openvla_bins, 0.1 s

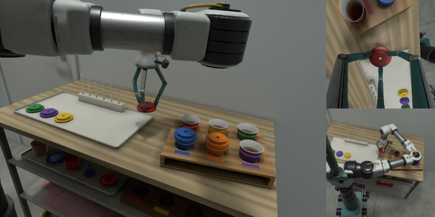R -63 -18 820, -5 90 43, -94 10 -33, 53, tips 0 -34 199, 27 16 199, -28 16 199. Base. Camera 478, 5 -90 -43

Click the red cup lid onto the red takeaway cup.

146 127 124 128 128 128 56 128 128 128 128 128 128 128 128 128 128 128 128
